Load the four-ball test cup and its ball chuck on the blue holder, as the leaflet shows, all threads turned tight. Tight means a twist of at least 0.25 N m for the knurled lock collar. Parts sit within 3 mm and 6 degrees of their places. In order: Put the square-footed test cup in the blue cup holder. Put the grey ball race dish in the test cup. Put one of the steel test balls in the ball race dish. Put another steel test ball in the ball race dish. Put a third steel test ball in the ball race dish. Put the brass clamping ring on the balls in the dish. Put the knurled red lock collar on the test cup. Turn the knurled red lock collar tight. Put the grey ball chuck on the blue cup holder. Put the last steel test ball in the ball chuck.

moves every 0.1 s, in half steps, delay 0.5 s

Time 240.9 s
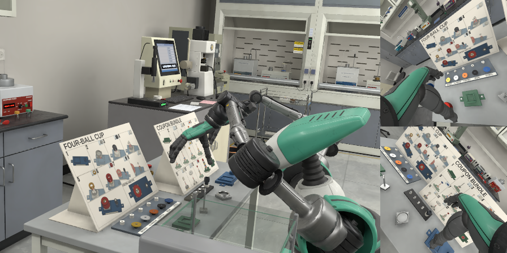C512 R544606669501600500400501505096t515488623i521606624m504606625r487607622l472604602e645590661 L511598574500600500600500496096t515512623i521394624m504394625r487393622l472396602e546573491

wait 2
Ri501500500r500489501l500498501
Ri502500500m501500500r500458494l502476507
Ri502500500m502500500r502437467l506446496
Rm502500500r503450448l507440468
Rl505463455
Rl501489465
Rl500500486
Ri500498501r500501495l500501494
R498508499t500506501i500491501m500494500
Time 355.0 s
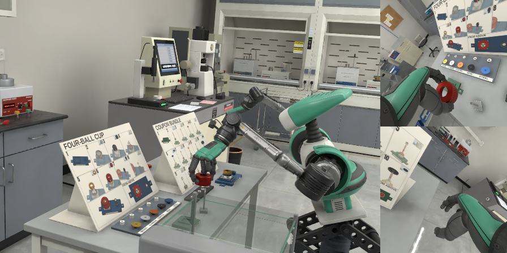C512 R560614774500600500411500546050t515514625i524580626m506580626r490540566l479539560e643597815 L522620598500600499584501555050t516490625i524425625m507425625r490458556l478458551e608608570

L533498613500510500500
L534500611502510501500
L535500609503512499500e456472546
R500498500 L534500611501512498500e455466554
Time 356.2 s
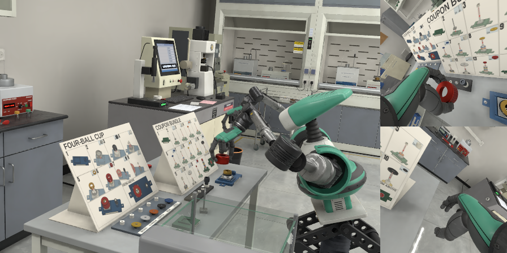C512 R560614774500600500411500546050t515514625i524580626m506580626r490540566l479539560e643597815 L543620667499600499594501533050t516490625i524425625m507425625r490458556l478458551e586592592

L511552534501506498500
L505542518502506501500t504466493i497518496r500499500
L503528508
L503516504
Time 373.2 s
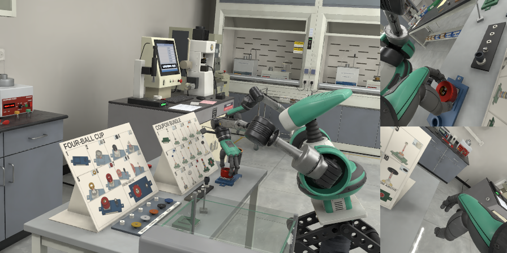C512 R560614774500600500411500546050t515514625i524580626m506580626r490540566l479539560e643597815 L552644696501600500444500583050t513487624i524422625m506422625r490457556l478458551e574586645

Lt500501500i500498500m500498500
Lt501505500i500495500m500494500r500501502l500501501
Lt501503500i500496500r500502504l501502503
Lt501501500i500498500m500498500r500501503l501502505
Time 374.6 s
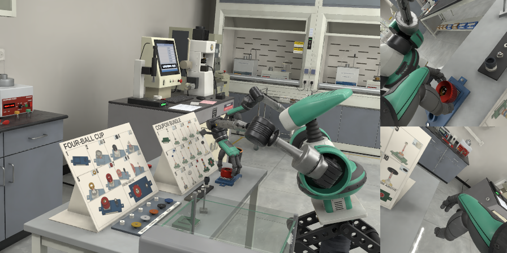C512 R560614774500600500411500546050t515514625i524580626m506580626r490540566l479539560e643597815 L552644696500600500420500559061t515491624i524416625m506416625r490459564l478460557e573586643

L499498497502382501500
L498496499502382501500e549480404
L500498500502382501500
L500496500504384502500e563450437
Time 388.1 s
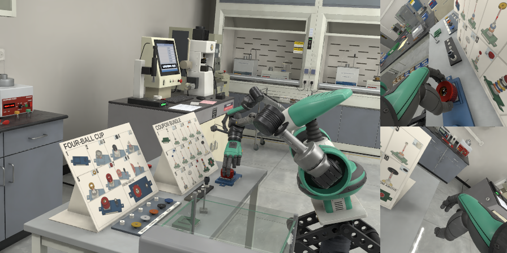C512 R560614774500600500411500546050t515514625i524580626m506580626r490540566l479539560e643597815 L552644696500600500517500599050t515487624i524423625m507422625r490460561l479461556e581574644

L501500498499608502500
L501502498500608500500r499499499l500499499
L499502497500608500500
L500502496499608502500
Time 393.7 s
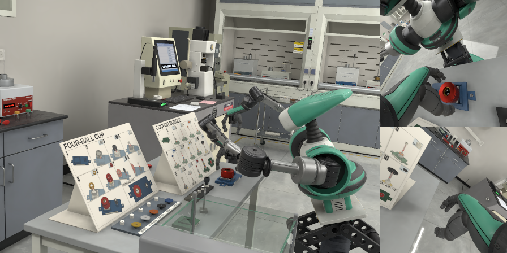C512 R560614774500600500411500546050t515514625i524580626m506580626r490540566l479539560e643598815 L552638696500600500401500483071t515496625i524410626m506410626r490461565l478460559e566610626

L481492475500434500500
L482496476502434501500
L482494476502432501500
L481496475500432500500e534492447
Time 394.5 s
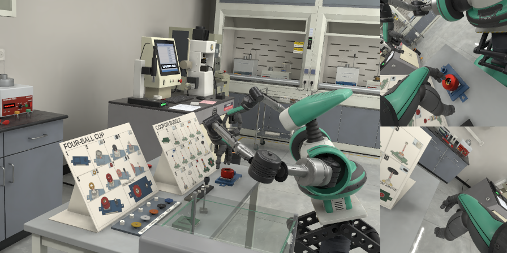C512 R560614774500600500411500546050t515514625i524580626m506580626r490540566l479539560e643597815 L546633688500600500455500411071t515496625i524410626m506410626r490460566l478460559e575608601

L481498475500432500500
L482500476500432500500
L482500478499432502500
L482500478499432502500e514480493
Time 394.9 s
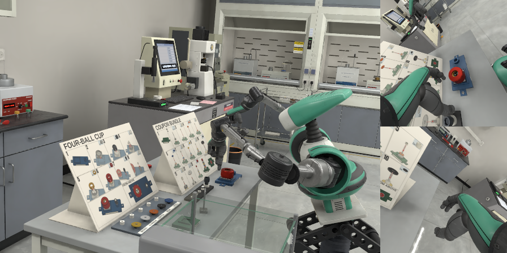C512 R560614774500600500411500546050t515514625i524580626m506580626r490540566l479539560e643597815 L542632683500600500502500400071t515496625i524410626m506410626r490460566l478460559e582605591

L482500478500432500500e510478498
L482500476502432501500e505480503
L483502479500436500500e498482508
L486502482500446500500
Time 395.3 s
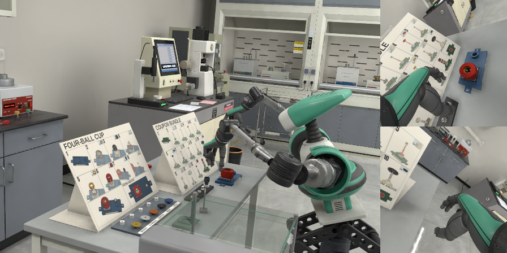C512 R560614774500600500411500546050t515514625i524580626m506580626r490540566l479539560e643598815 L538632678500600500549500413071t515496625i524410626m506410626r490460566l478460559e588604585

L487502485500458500500
L491504487500470500500
L490504489500482500500
L492504489
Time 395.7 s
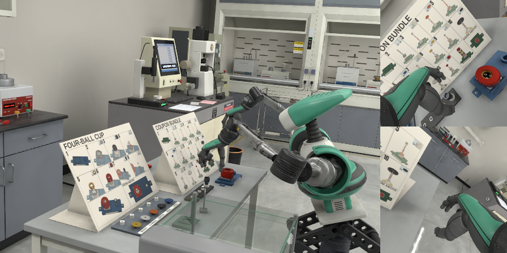C512 R560614774500600500411500546050t515514625i524580626m506580626r490540566l479539560e643597815 L534633673500600500584500446071t515496625i524410626m506410626r490460566l478460559e590600584

L494504493
L497502496
L499500497
hold
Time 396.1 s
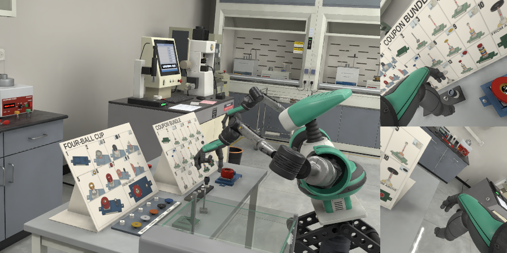C512 R560614774500600500411500546050t515514625i524580626m506580626r490540566l479539560e643598815 L531634670500600500597500475071t515496625i524410626m506410626r490460566l478460559e589598586

hold
hold
hold
hold
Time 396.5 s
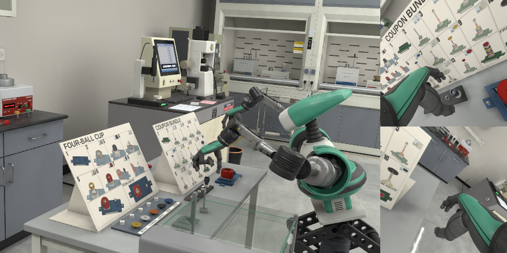C512 R560614774500600500411500546050t515514625i524580626m506580626r490540566l479539560e643598815 L529634669500600500598500478071t515496625i524410626m506410626r490460566l478460559e589598586

L500506504t500496500i500504500m500505500
L501514507t500490500i500510500m500511500
L502518510t500489500i500511500m500512500
L500518509t500489500i500512500m500512500
L499522506t500491500i500505500m500506500
L501526503t500498500i500505500m500504500
L502528501t500497500
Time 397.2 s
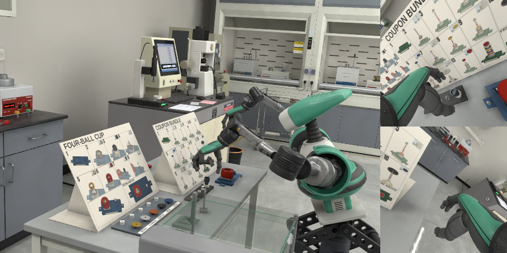C512 R560614774500600500411500546050t515514625i524580626m506580626r490540566l479539560e643598815 L529635669500600500597500478069t515496625i524411626m506411626r490460566l478460559e589598586

L501526498t500498499i500503499m500503499
L501518498t500490498i499506499m500506498r500500498l501500499
L500508500499498502500t500499500i500501500m500501500r499500500l501501501
Lt500494500i500503500m500502500r500500499l500500499
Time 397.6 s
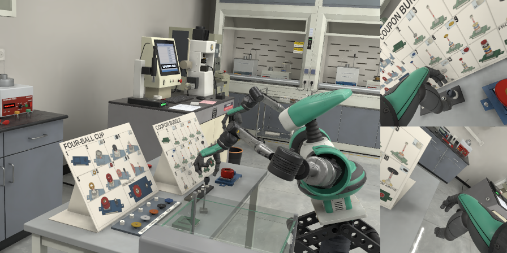C512 R560614774500600500411500546050t515514625i524580626m506580626r490540566l479539560e643598815 L529639670500600500598500478042t515482625i524425626m506426626r490460566l478460559e587600587

Lt500503501i500497501m500497501r500500501l500500501
L500500500i500498500
hold
hold
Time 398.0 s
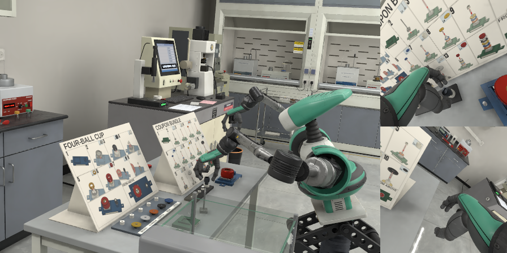C512 R560614774500600500411500546050t515514625i524580626m506580626r490540566l479539560e643598815 L529644670500600500597500478033t515478624i524429625m506429625r490460566l479460559e587602586

hold
Lt500495500i500504500m500505500
hold
Lt500495500i500504500m500505500
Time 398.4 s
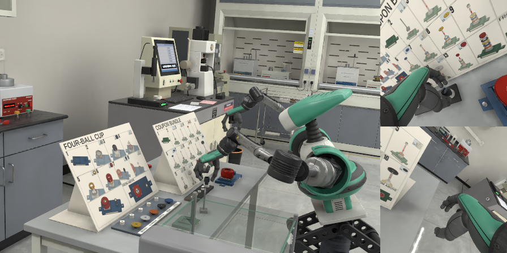C512 R560614774500600500411500546050t515514625i524580626m506580626r490540566l479539560e643598815 L529645670500600500598500479033t515477624i523429625m506429625r490460566l479461559e587602586

Lt500496500i500504500m500505500
Lt499496500i500504500m500505500
Lt499496500i500504500m500505500
Lt500501500i500504500m500505500
Li500504501m501500500
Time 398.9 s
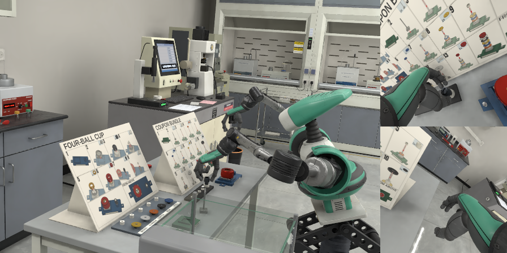C512 R560614774500600500411500546050t515514625i524580626m506580626r490540566l479539560e643598815 L529645670500600500598500479027t515474624i524432625m506432625r490460566l479461560e587602586

Li500505500m500500499
Li500506500
Lt500493499i500502499m500504499r500500499
Lt501487497i499503498m500506498r500500497l500500497
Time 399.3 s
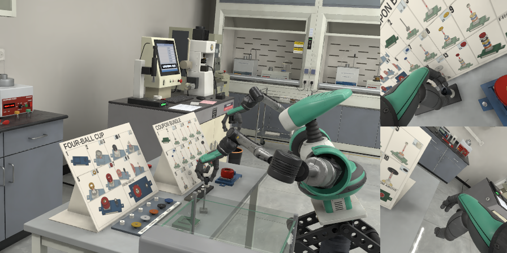C512 R560614774500600500411500546050t515514625i524580626m506580626r490540566l479539560e643598815 L529645670500600500598500479019t515471625i524436625m506437626r490460566l479461560e587602586

Lt501484496i499505498m500507498l501500497
Lt501488497i499505498m500505498r500500497
L501490498t501490497r500500497l501499498e505490498
L501476498l500500498
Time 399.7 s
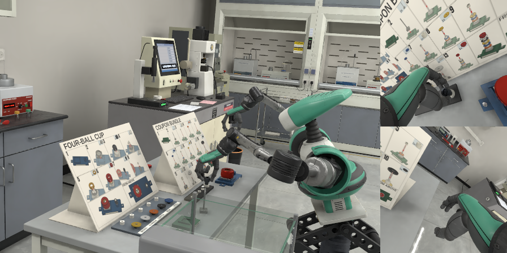C512 R560614774500600500411500546050t515514625i524580626m506580626r490540566l479539560e643598815 L529645670500600500598500479020t515474625i524440626m506438625r490460566l479461560e587602586

L503454504500502500500r500500497l500500498
L507436510500508500500r500500497l500500498
L519430526500512500500t501488497i499506498m499506498l500499498
L537434553501516498500t501487497m499507498r500499497l500499498
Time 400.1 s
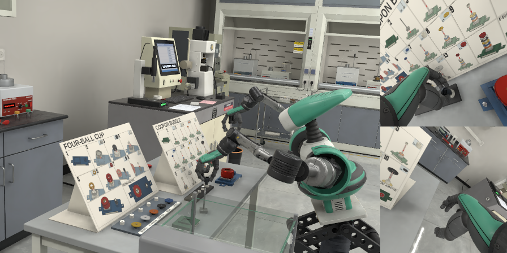C512 R560614774500600500411500546050t515514625i524580626m506580626r490540566l479539560e643598815 L529645670500600500598500479017t515471624i524439626m507439625r490460563l479461557e587602586

L552452577501516498500t501485496i498507498m499508497l500499498e482464538
L560474590500518500500e478466547
L564490594500518500500r500499499l500499499e477470549
L565498592503518499500t501486496l500499499e476476555
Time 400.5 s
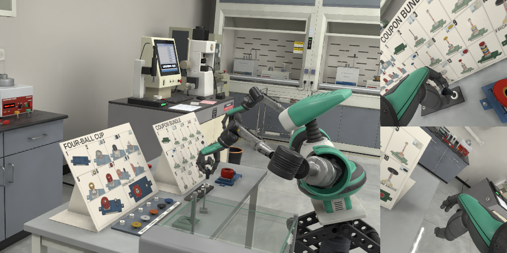C512 R560614774500600500411500546050t515514625i524580626m506580626r490540566l479539560e643598815 L530635671500600500597500475017t515471624i524439625m507439625r490460559l479460554e588598587

L565500592502518501500e476476560
L565508592500518500500r499499499e474482565
L558518584500516500500e477486564
L546530568501514498500e481496551
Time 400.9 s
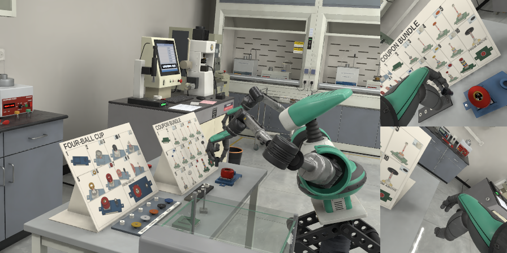C512 R560614774500600500411500546050t515514625i524580626m506580626r490540566l479539560e643597815 L541627687500600499593500464016t515471624i523439625m505439625r490459557l478459552e584592594

L532536546503510499500e487502533
L520534527503508499500
L512526512
L506516507
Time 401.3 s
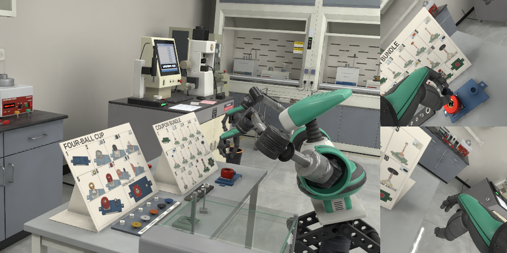C512 R560614774500600500411500546050t515514625i524580626m506580626r490540566l479539560e643597815 L554628706500600499588500452016t515471624i523439625m505439625r490458556l478458551e579587607

L503510504
hold
hold
hold
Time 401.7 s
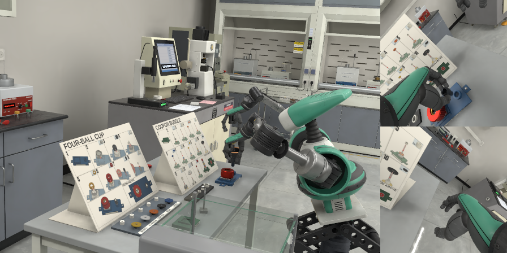C512 R560614774500600500411500546050t515514625i524580626m506580626r490540566l479539560e643598815 L560635715501600500584500446016t515471624i523439625m505439625r490458556l478458551e576587615

L500500500
hold
hold
hold
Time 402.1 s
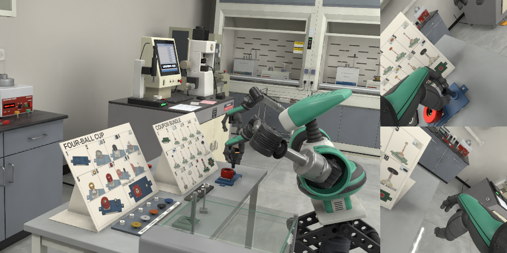C512 R560614774500600500411500546050t515514625i524580626m506580626r490540566l479539560e643598815 L561637716501600500584500446016t515471624i523439625m505439625r490458556l478458551e575588616

L503500499
L503504499499500502500
L503508499
L504510500
L502510501
L502510501t500486496r500499500
L500510500
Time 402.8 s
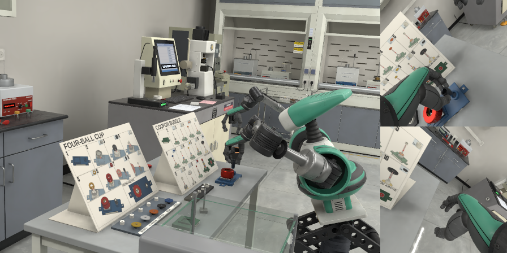C512 R560614774500600500411500546050t515514625i524580626m506580626r490540566l479539560e643598815 L561637716501600500584500446016t515471624i523439625m505439625r490458556l478458551e575588616

L501508498
L501508498
L502508501
L502510501
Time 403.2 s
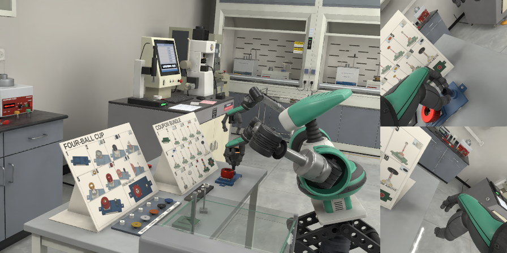C512 R560614774500600500411500546050t515514625i524580626m506580626r490540566l479539560e643598815 L561639716500600500584500446016t515471624i523439625m505439625r490458556l478458551e575588616

L500510500
L500510500
L503508499
L503506499
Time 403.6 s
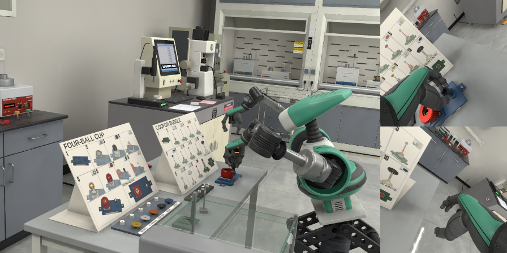C512 R560614774500600500411500546050t515514625i524580626m506580626r490540566l479539560e643598815 L561641715500600500584500446016t515471624i523439625m505439625r490457556l478458551e574589616

hold
Lt500487496m500508496
hold
hold
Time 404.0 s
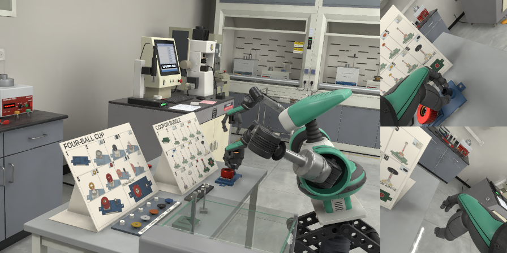C512 R560614774500600500411500546050t515514625i524580626m506580626r490540566l479539560e643598815 L561643716500600500584500446016t515471624i523439625m505439625r490457556l478458551e574590617

Lt500493498i500504499m500504498
Lt500500501i500500501m500500501
Lt500501500i500499500m500499500
Lt500501500i499498500m500499500
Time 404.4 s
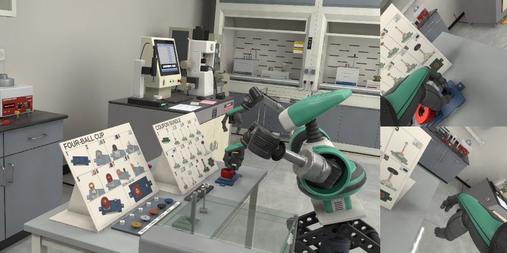C512 R560614774500600500411500546050t515514625i524580626m506580626r490540566l479539560e643598815 L561644716500600500584500446016t515471624i523439625m505439625r490457556l478458551e574590617

Lt500502499i500498499m500498499
Lt500503500i500497500m500497500
L500500500t500506500i500492500m500491500r500502503l501502502
Lt500504500i500493500r500503504l500501503
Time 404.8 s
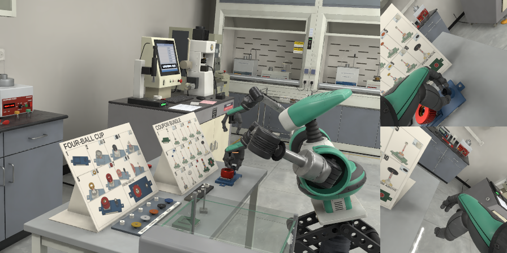C512 R560614774500600500411500546050t515514625i524580626m506580626r490540566l479539560e643598815 L561644716500600500584500446019t515472625i524438626m505438626r490457556l478458551e574590617

Lm501495500r500500505l501502506
Lr500501504l500501504
Lr500500502
Lr500500502l500500502
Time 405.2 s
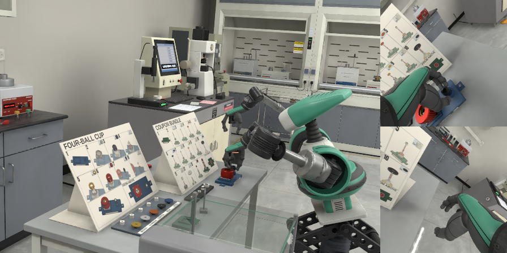C512 R560614774500600500411500546050t515514625i524580626m506580626r490540566l479539560e643598815 L561644715500600500584500446024t515474624i523435626m505435625r490457556l478458551e574590617

L500492500r500500502
L500480500r500500502
L502466501r500500502l501500501e509482500
L503456499r500500502
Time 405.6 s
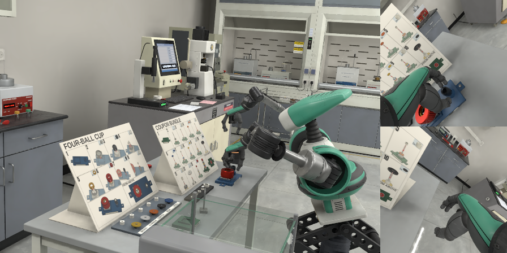C512 R560614774500600500411500546050t515514625i524580626m506580626r490540566l479539560e643598815 L561644716500600500584500446034t515478624i523429626m506429625r490460562l478460557e574590617

L503456499l500500501
L500462500
L500472500
L500482500
L500488500
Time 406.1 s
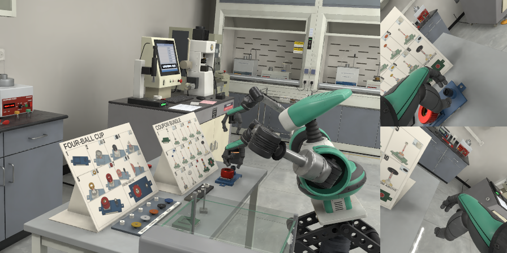C512 R560614774500600500411500546050t515514625i524580626m506580626r490540566l479539560e643598815 L561641716500600500584500446034t515478624i523429626m506429625r490459564l478460558e574589617

hold
Ll501501500
hold
hold
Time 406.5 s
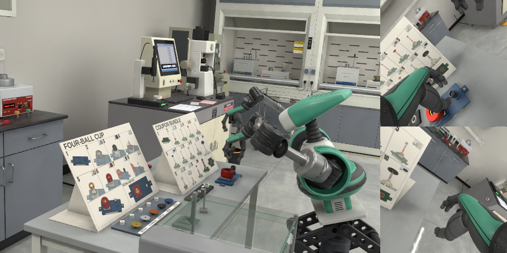C512 R560614774500600500411500546050t515514625i524580626m506580626r490540566l479539560e643598815 L561633716500600500584500446034t515478624i523429626m506429625r490459566l478460559e576586616

hold
hold
Lt500504501i499495501m500504498
Lt500514502i497484502m499517487
Lt500524501i494473500m499526469
